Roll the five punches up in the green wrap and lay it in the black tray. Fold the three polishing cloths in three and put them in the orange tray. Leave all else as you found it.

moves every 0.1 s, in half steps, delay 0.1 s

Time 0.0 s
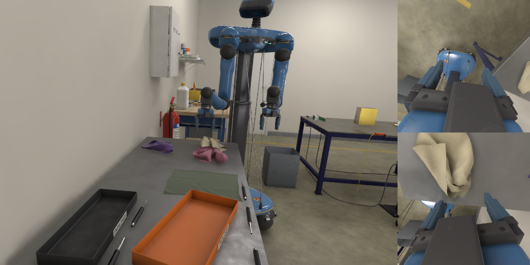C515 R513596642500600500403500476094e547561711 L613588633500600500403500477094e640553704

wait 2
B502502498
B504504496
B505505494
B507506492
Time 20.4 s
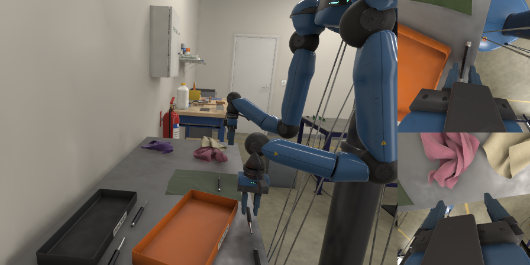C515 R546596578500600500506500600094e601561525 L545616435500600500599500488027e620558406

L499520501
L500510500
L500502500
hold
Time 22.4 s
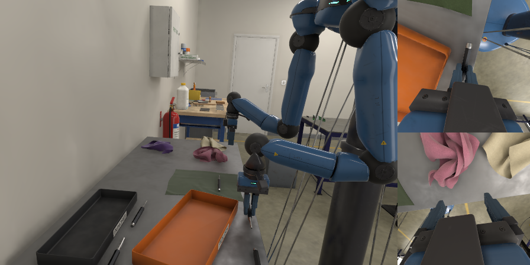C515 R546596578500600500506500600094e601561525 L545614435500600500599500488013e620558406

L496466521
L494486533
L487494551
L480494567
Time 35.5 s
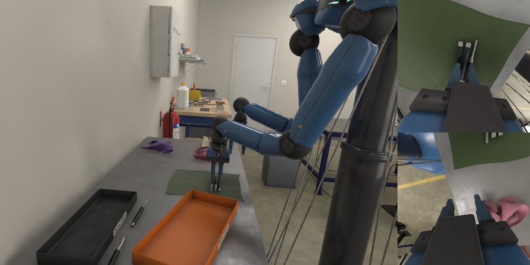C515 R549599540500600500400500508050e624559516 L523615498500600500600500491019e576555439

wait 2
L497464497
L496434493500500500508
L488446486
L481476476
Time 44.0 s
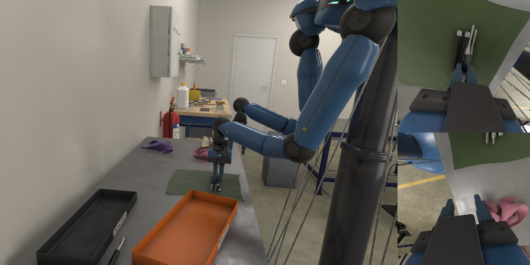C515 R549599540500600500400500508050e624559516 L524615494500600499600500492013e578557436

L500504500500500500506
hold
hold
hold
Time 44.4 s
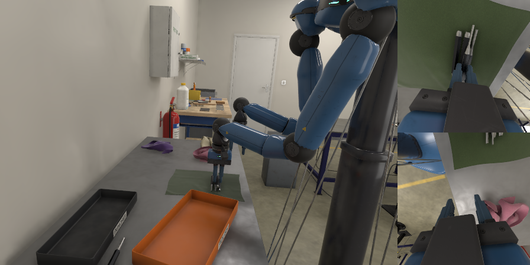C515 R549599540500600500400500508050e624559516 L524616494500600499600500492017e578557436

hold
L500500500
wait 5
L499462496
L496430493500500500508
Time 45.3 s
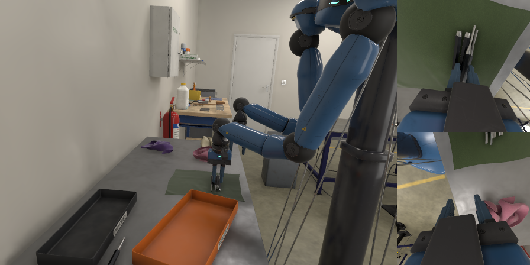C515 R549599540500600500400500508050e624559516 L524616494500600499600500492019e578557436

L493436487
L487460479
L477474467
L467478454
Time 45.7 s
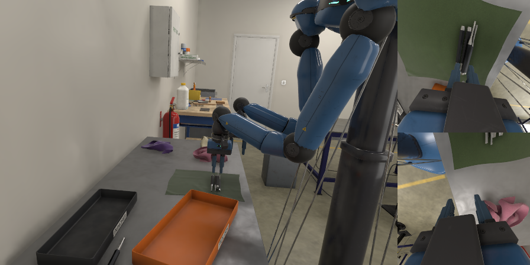C515 R550599540500600500400500508050e624559516 L522603491500600500600500492019e578557435

L458478443
L453480436
L448482427
L443484420
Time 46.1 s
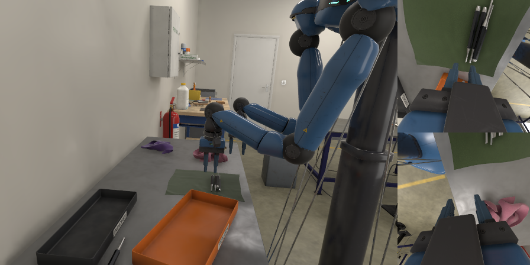C515 R549599540500600500400500508050e624559516 L513599479500600500600500492027e575557432

L440486415
L437488412
L437492412
L437492412
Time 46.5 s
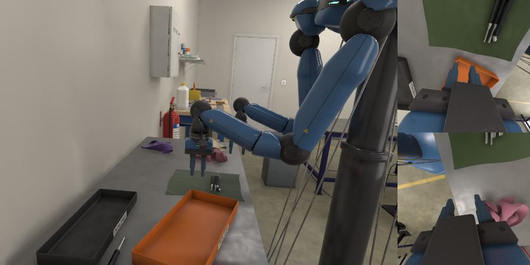C515 R549599540500600500400500508050e624559516 L498596458500600500600500492027e568555427

L440492412
L442492413
L446494418
L450496422
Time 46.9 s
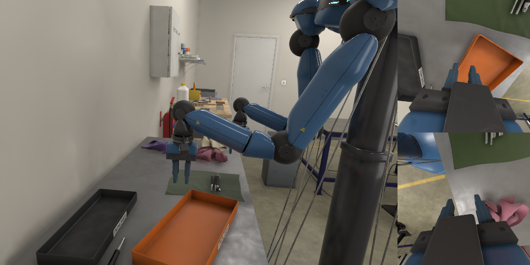C515 R549599540500600500400500508050e624559516 L487594441501600500600499492027e562553423

L452496423
L453496422
L455496417
L453498413
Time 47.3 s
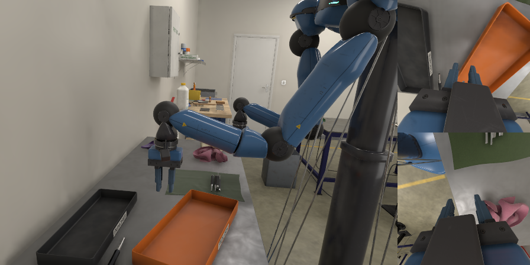C515 R549599540500600500400500508050e624559516 L474593422500600500600500492027e552549417

L452498409500498500500
L452496409
L454496412500498503500
L456496413500498503500
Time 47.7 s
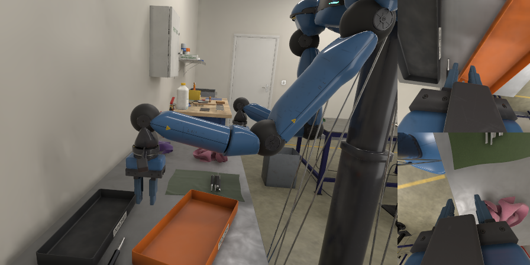C515 R549599540500600500400500508050e624559516 L465593405501600500600499493027e544543411

L460498420500498500500
L463498429500498500500
L468498438499498501500
L474496450499498501500
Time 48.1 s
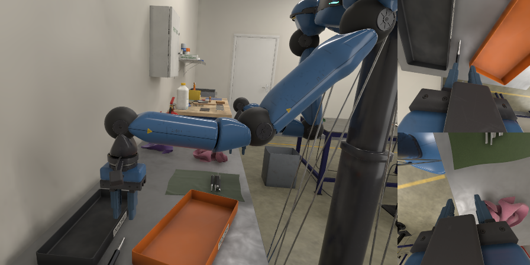C515 R549599540500600500400500508050e624559516 L456593387501600501600499494027e534534402

L481496465
L490498479
L496500490
hold
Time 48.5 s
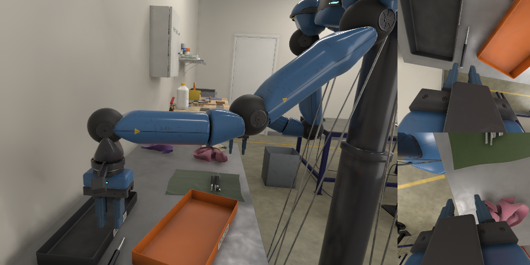C515 R549599540500600500400500508050e624559516 L452593379500600501600500495027e529527398

L500498500
hold
L500500500
R500510500e501510499 L500510500e500510500
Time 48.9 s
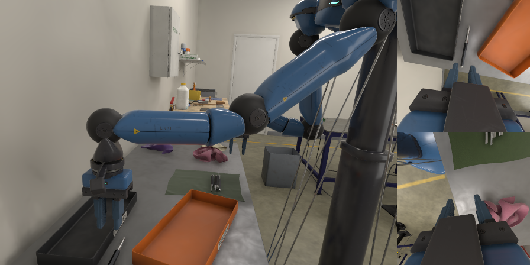C515 R549599540500600500400500508050e624559516 L451593378500600500600500495027e529527398

R500526500e501526499 L500526500e500528500
R500540500e501538499 L500540500e500540500
R500546500e501542499 L500546500e500542500
R500546500e501540499 L500546500e500542500
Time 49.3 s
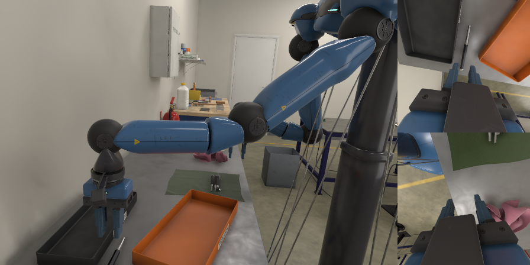C515 R549608540500600500400500508050e624566516 L451601378500600500600500495027e528534398

R500538500e501540499 L500538500e500542500
R501522499e500534500 L500522500e500536500
hold
R501500501
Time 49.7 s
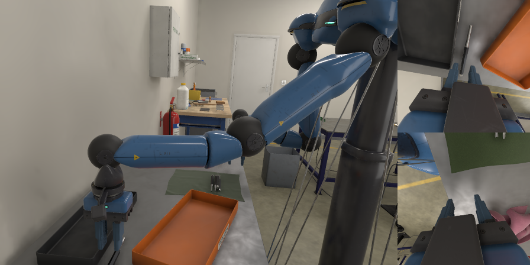C515 R550613540500600500400500508050e624572516 L451607378500600500600500495027e528540398

hold
hold
hold
L500508500
L500518500
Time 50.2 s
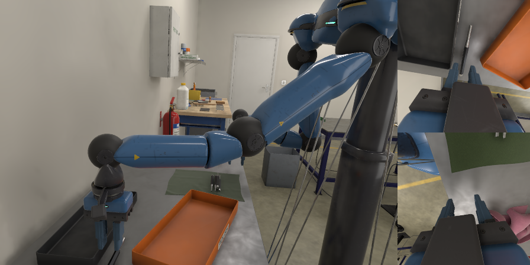C515 R550613540500600500400500508050e624573516 L451606378500600500600500495027e528540398

L500526500
L500534500
L500538500
L500538500
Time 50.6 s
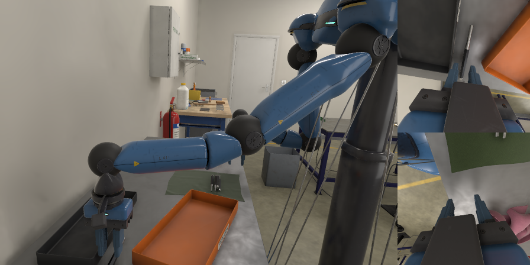C515 R550613540500600500400500508050e624573516 L451612378500600500600500495027e527539397

L500530500499498501500
L500520500
L501510501500500500500
hold
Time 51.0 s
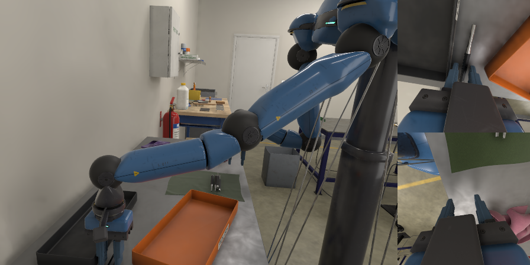C515 R550613540500600500400500508050e624573516 L451619378500600500600500496027e525536397

hold
L500500500500500500473
hold
hold
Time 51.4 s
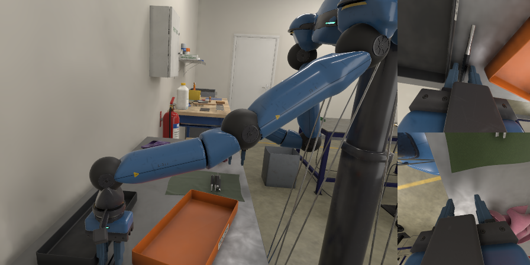C515 R550613540500600500400500508050e624573516 L451619378500600500600500496027e525536397

hold
L500498500
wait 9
L500498500
hold
hold
R500494500 L500494500e499492499
R500482500e500482500 L500480500e499480499
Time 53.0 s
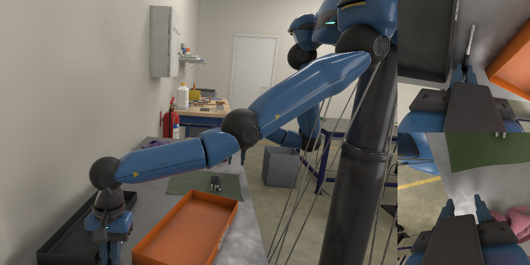C515 R550613540500600500400500508050e624573516 L451619378500600500600500496013e525536397

R500466500e500466500 L500464500e500466500
R500454500e500458500 L500452500e503462500
R500448500e497458500 L501446501e506468503
R501450501e497460500 L501450501e504466501
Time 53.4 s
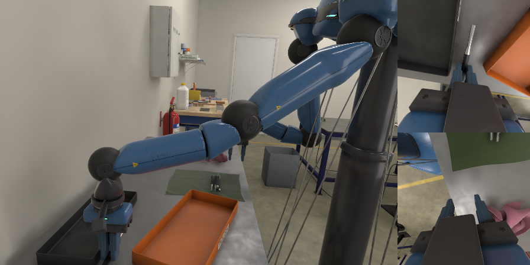C515 R549606540500600500400500508050e623566516 L451612378500600500600500496013e525529397

R501458501e500460500 L503456500e501462501
R500466500e503458500 L501464499e499456499
R501478499e504462499 L500478500e493452499
hold
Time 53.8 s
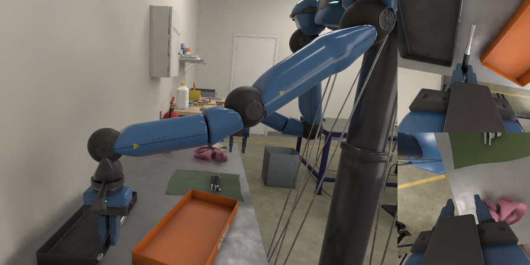C515 R549597540500600500400500508050e623557517 L451602378500600500600500496013e526521397

hold
hold
hold
hold
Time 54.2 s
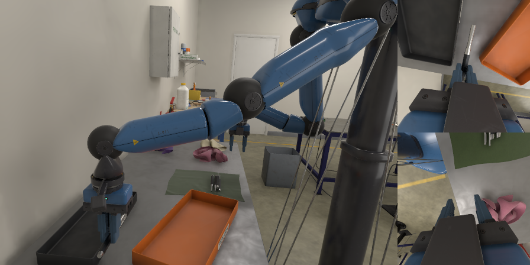C515 R550596540500600500400500508050e624555516 L451602378500600500600500496013e525518397

L503496506
L507496513
L515498525499500499500
L522500538500500497500
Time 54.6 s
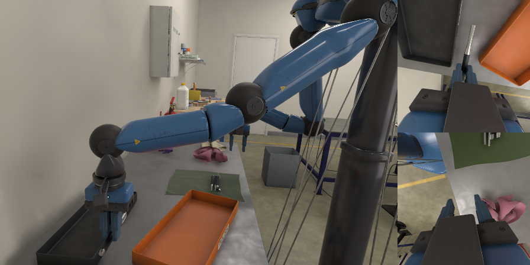C515 R550596540500600500400500508050e624555516 L453601381500600500600500496013e528523399

L528498549501500496500
L532498556500500494500
L535498567
L541498576500502494500
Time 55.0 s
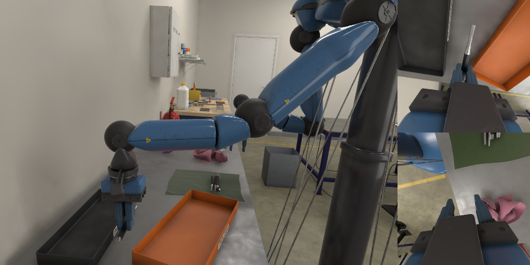C515 R550596540500600500400500508050e624555516 L458601391503600500600497496013e534530404

L547498581500502494500
L548498585500500494500
L550500590501500493500
L550498592500502492500
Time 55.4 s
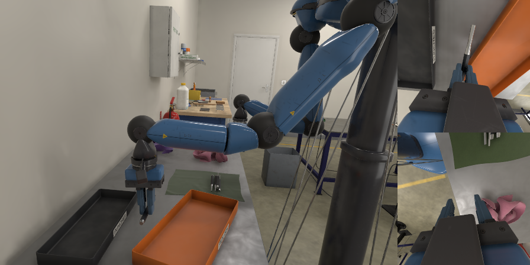C515 R550596540500600500400500508050e624555516 L468601410506600499600493495013e543539412

L553498595500502492500
L554498597501500493500
L554500597501500493500
L554498594500502492500
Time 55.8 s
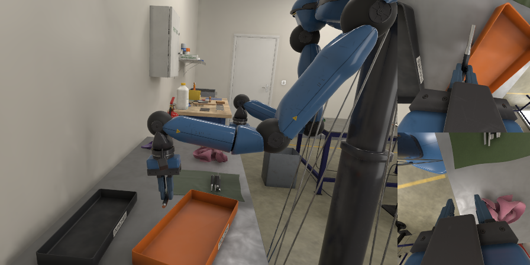C515 R550596540500600500400500508050e624555516 L480601430512599499599488494013e552545420

L551498591500502492500
L551498588501500490500
L548498583501500490500
L547500578501502493500
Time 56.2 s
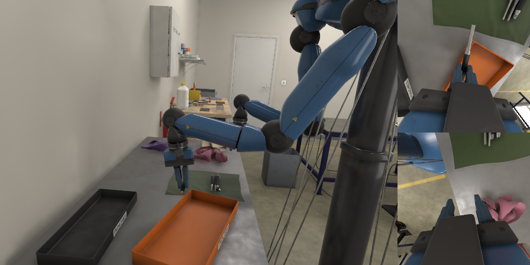C515 R550596540500600500400500508050e624555516 L493601452519598498598481493013e558547428

L547502575501502493500
L548502577500500492500
L551506582500500489500
L554510585501500487500
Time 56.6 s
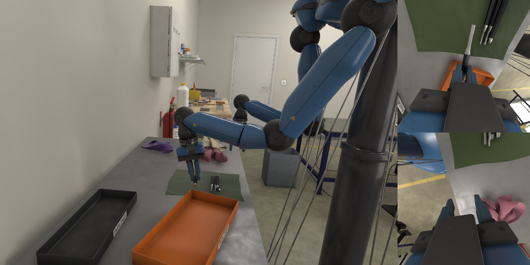C515 R550596540500600500400500508050e624555516 L502601467524597498597476493013e560547433

L554512582501500487500
L551514580500500489500
L547516573500502489500
L541516561501502490500
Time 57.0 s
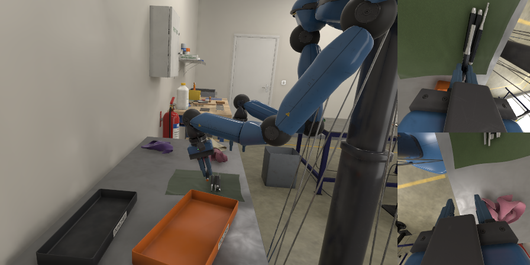C515 R550596540500600500400500508050e624555516 L516605487534594496594466492013e560545442

L528516543501500493500
L519516527
L509518514
L504520504
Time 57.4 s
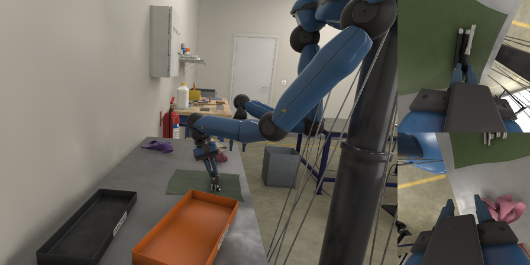C515 R550596540500600500400500508050e624555516 L520609494537593497592463492013e560543446

L500520500
L500520500
L500516500
L501512499500500500510
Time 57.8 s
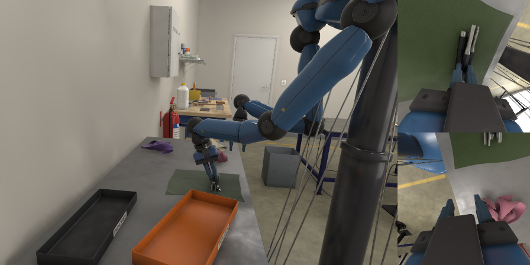C515 R550596540500600500400500508050e624555516 L520613494537593497592463492013e559543446

L500506500500500500506
hold
hold
hold
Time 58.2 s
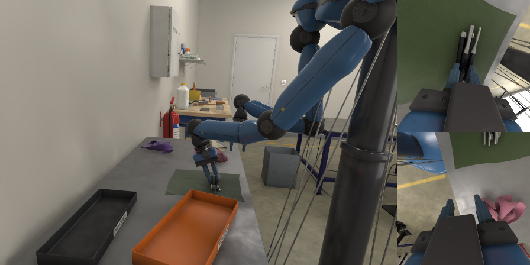C515 R550596540500600500400500508050e624555516 L520614494537593497592463492021e559542447

hold
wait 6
R500500497500500500476 L499486499
R498504493 L494472497
R500508489 L493466496
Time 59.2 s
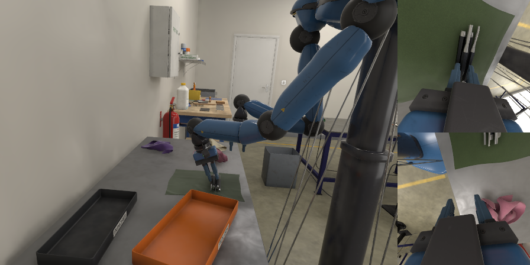C515 R549596539500600500400500508046e624555517 L520611494537593497592463492019e559543446

R500510483 L496466493500500500507
R497512472 L508474486500500506500
R495516459 L522484480500500511500
R497522445 L539490471502500518500
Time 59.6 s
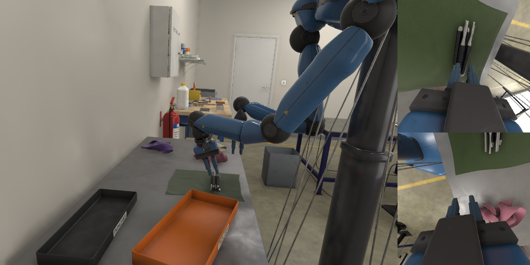C515 R549598535500600500400500508026e625555518 L520606492534594497594466492019e561544444

R497526434 L552492464502500524500
R496528435 L554496461502500524500
R496530443 L552500464500500523500
R495534453 L546512469500500520500
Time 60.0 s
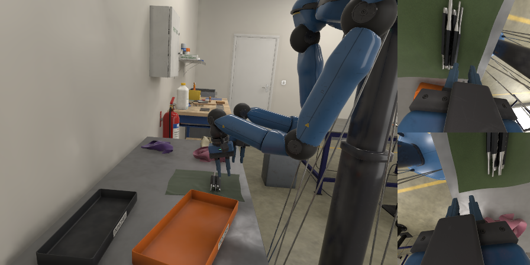C515 R548604521500600501400500508026e627555523 L531605484518598499598482492026e577553433

R495536465 L541526475500500517500
R495538470 L538538478500500514500
R497536475 L536546479502500513500
R497528480499500501500 L528542482502500510500
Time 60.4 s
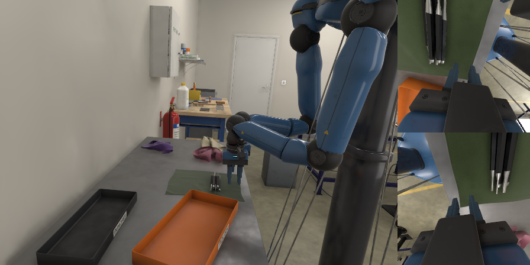C515 R547614513500600501400500508026e625555526 L541612478504600500600496492026e593557420

R498520487 L520530488502500507500
R498510493 L510514496
L503504500
R500500500
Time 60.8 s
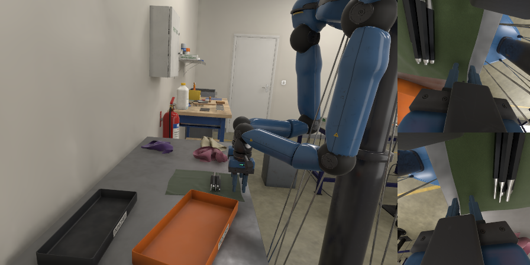C515 R546616511500600500400500508026e625555527 L543616476500600500600500492026e596557417

hold
L500500500
R500502500 L501502499
R500504500 L500506500499500501500
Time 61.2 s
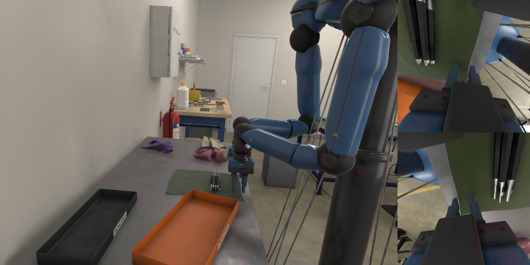C515 R546617511500600500400500508026e625555527 L543617476501600500600499492026e596557417

R500508500 L500510500
R501510501 L500510500
R501510501499502499500 L500508500
R503508500 L500506500
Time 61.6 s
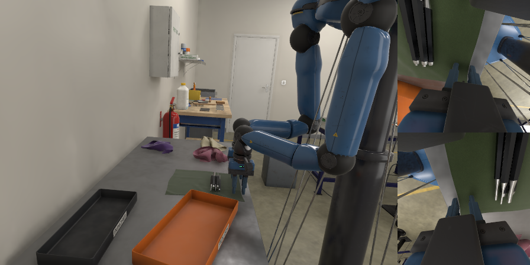C515 R547619511500600500400500508026e625555527 L543619476500600499600500492026e596557417

R500504500500500500500 L500504500
R500500500
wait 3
R500500500
R500502500 L500502500
hold
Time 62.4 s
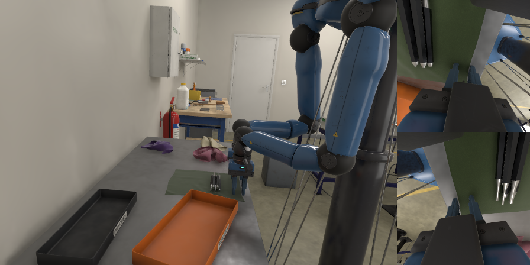C515 R547619511500600500400500509026e625555527 L543619476500600500600500492026e596557417

R500502500 L500502500
L500504500
hold
R500504500
hold
L500502500
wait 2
R500504500500500500495 L500502500500500500495
L499504499
R500502500
hold
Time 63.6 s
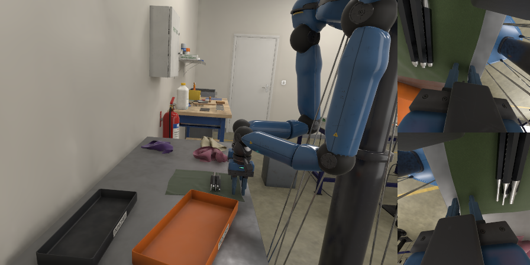C515 R547619511500600500400500509021e625555527 L543619476500600500600500492026e596557417

L500502500
R499504499
R499504499500500500497 L499504499500500500497
R497504500 L497504500
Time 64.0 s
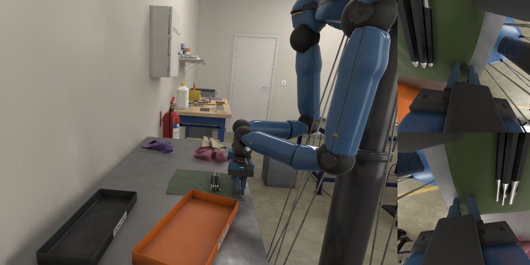C515 R546620511500600500400500509018e625555527 L543619476500600500600500492018e596557417

R496502501499500499496 L497502500500500500495
R496504501 L494502500
R496504501500500500496 L494504500500500500497
R494504500 L494504500
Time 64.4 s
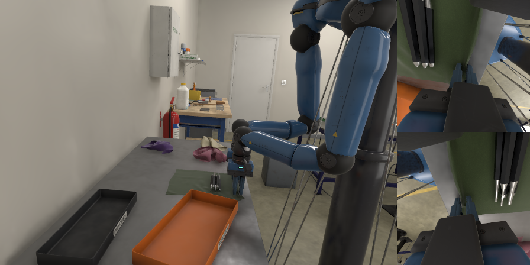C515 R546620511500600500400500509010e624555526 L542619476500600500600500492011e596557417

R494504500500500500497 L494504500500500500497
R496504501 L494504500
R496504501500500500497 L496504499500500500497
R496504501 L496504499
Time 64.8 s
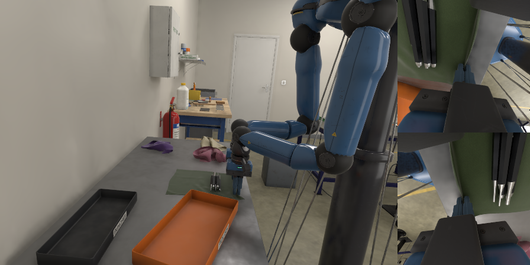C515 R545620511500600500400500509002e623555526 L541620476500600500600500492002e595557418

R497504500 L496504499
hold
R499504501
hold
hold
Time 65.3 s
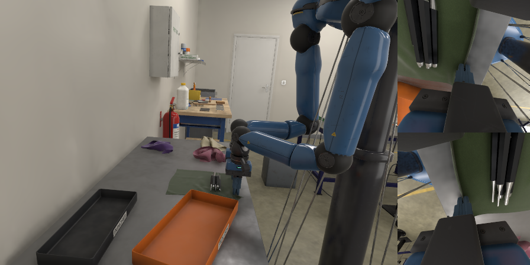C515 R544619511500600500400500509002e623555526 L541620476500600500600500492002e595557418

L499506499
hold
L499504499
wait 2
R496494501 L496494499
R493482502500500497500 L493484499
R487474502 L489474500500500497500
R484470502500500497500 L487470502
